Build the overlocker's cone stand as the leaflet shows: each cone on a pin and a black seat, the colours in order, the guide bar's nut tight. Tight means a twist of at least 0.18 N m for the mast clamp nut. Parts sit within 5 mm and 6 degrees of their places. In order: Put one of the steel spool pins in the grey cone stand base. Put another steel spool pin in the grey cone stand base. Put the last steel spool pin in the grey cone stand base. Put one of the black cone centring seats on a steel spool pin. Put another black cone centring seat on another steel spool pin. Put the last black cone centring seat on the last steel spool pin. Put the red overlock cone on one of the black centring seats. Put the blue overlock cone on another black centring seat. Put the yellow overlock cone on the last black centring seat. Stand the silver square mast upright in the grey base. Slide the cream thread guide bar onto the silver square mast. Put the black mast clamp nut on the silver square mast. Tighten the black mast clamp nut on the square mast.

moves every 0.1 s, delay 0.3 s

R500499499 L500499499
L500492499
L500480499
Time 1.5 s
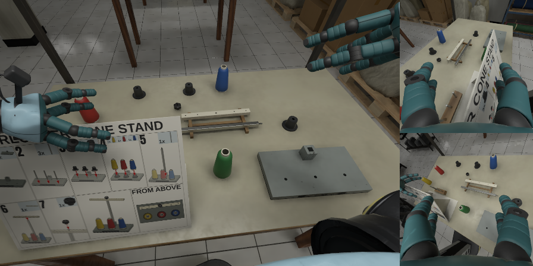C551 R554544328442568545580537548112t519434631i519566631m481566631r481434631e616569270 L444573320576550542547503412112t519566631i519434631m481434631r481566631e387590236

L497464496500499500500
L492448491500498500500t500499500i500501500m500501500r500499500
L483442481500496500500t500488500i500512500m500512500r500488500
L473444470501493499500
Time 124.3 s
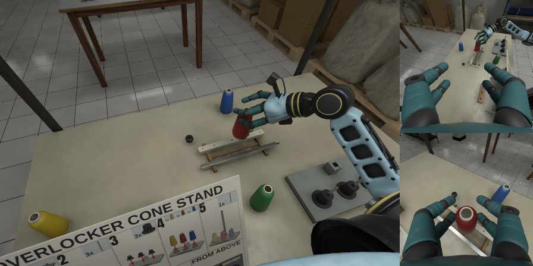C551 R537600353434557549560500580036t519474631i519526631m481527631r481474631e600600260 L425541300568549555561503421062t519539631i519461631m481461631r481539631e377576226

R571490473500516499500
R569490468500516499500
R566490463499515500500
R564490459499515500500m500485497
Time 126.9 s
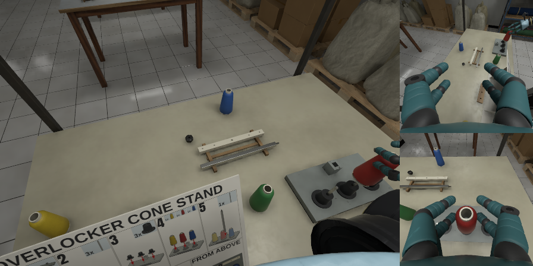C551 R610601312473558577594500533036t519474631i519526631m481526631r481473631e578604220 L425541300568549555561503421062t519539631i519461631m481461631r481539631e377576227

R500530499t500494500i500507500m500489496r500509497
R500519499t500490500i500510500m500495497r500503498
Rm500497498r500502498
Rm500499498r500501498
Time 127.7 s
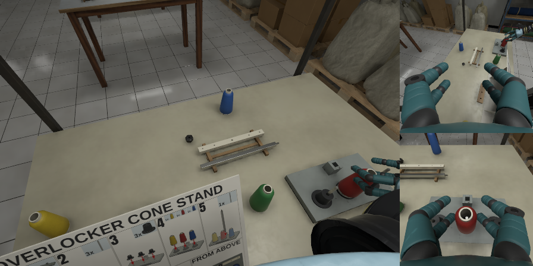C551 R610617312473559576594499533055t519464631i519535631m481527629r481471630e571606220 L425541300568549555561503421062t519539631i519461631m481461631r481539631e377576227

Rm500506501r500495501
Rm500506501r500495501
hold
hold
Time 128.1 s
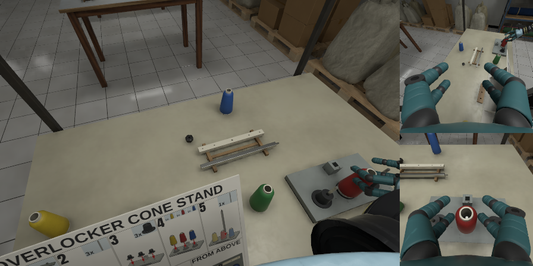C551 R610617312474559576594499533055t519464631i519536631m481531630r481468631e571606220 L425541300568549555561503421062t519539631i519461631m481461631r481539631e377576227

R502490494
R503480491t500497500i500503500m500504500r500496500
R498470493
R490467501
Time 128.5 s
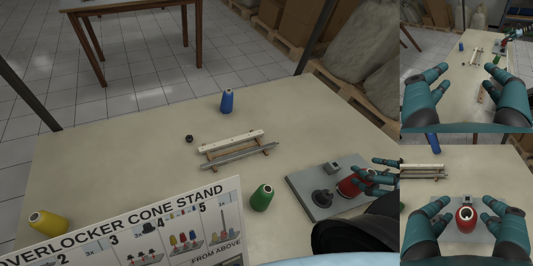C551 R610617312474559576594499533055t519464631i519536631m481535631r481465631e571606220 L425541300568549555561503421062t519539631i519461631m481461631r481539631e377576227

R476472518
R464479534499500500500
R455485545
R451487550499500500500
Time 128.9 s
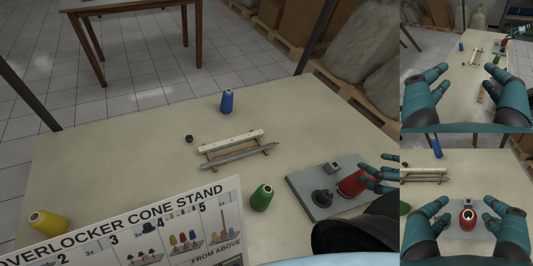C551 R608607312474560576594499533061t519461631i519538631m481538631r481461631e574605219 L425541300568549555561503421062t519539631i519461631m481461631r481539631e377576227

R450488551499500500500
R449489552
R449490552499500500500
R449492552
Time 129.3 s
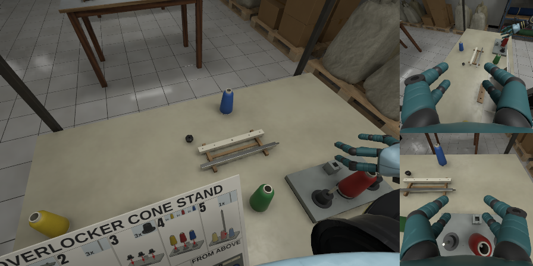C551 R593603326474561575594500533061t519461631i519538631m481539631r481461631e579606225 L425541300568549555561503421062t519539631i519461631m481461631r481539631e377576227

R449495552499500500500
R449498552
R449500552499500499500
R449503552
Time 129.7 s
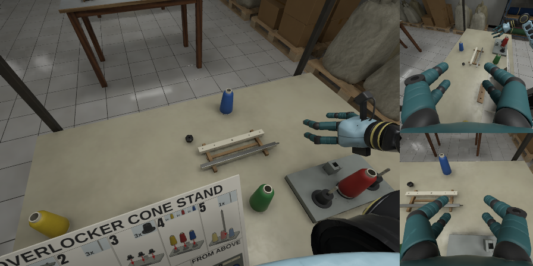C551 R577601343474563574594500533061t519461631i519538631m481539631r481461631e586608239 L425541300568549555561503421062t519539631i519461631m481461631r481539631e377576227

R449505552
R450508551499500500500
R450510551
R450512551499499499500
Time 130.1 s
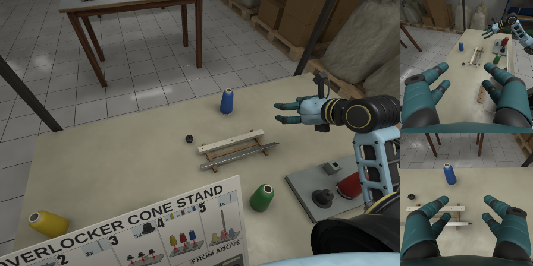C551 R562602360475564573594500533061t519461631i519538631m481539631r481461631e589609257 L425541300568549555561503421062t519539631i519461631m481461631r481539631e377576227

R450513551
R450513551500499499500
R452514550500500500500
R456516547500500500500
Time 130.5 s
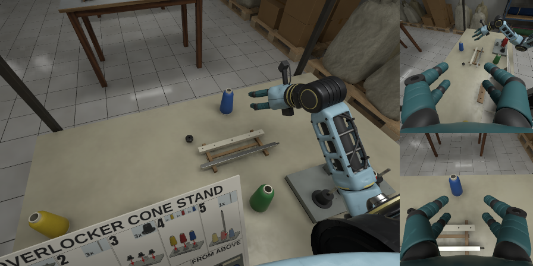C551 R546606376475565571594500533061t519461631i519538631m481539631r481461631e585608276 L425541300568549555562503421062t519539631i519461631m481461631r481539631e377576226

R466517540
R476517531
R487512519
hold
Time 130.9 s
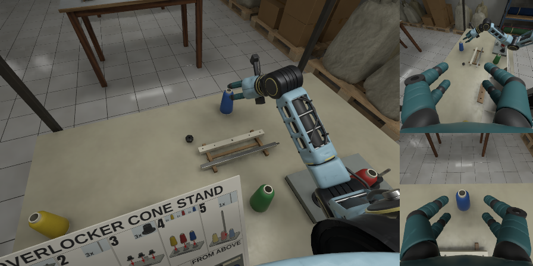C551 R532611391475566571595500533061t519461631i519538631m481539631r481461631e575607289 L425541300568549555562503421062t519539631i519461631m481461631r481539631e377576226

hold
R500501500500500500500
hold
hold
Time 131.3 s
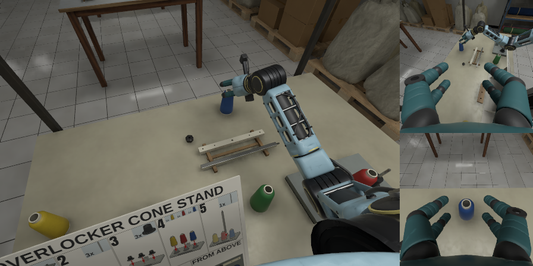C551 R529614396475566571594500533061t519461631i519538631m481539631r481461631e571606292 L425541300568549555561503421062t519539631i519461631m481461631r481539631e377576226

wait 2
R499506504
R497513509
R495519514500499500500
R495521516
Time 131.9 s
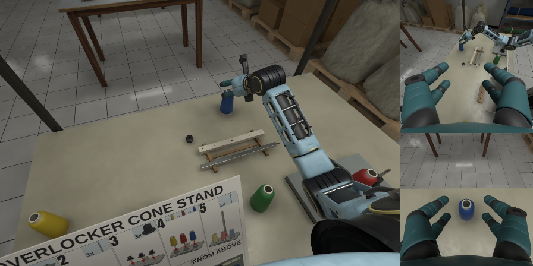C551 R529614397475566571594500533061t519461631i519538631m481539631r481461631e571606292 L425541300568549555561503421062t519539631i519461631m481461631r481539631e377576226

R495520515
R496517513
R497511508
R499506504
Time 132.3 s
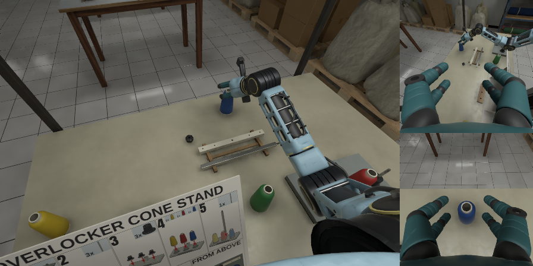C551 R528620401475566571594500534061t519461631i519538631m481539631r481461631e568606294 L425541300568549555561503421062t519539631i519461631m481461631r481539631e377576226

hold
Rt500506500i500494500m500494500r500506500
Rt500512500i500488500m500488500r500512500
Rt500512500m500488500r500512500
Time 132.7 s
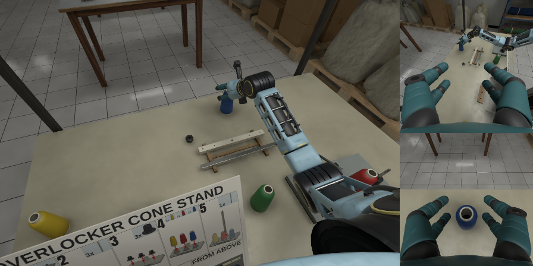C551 R527624404475566571594500534061t519461631i519538631m481539631r481461631e567605295 L425541300568549555561503421062t519539631i519461631m481461631r481539631e377576226

Rt500504500i500493499m500493499r500507499
Rt500514497i500478494m500478494r500522494
Rt500505499i500492498m500493498r500508498
Rt500511497i500484495m500481495r500519495
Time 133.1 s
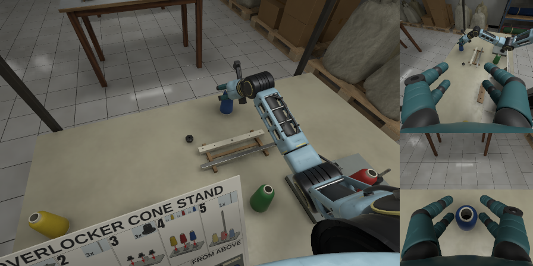C551 R527624404475566571594500534040t519472631i519529631m481529631r481471631e567605295 L425541300568549555561503421062t519539631i519461631m481461631r481539631e377576226

Rt500494502i500509503m500499501r500501501
Ri500510503
hold
hold
